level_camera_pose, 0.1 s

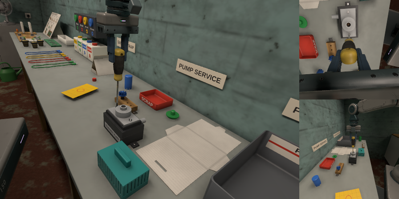R -85 136 526, -1 100 1, -77 0 -64, 31. Base. Camera 400, 5 46 89, 100 -10 0
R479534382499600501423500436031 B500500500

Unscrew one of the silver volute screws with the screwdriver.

R479534382500600501403500477022
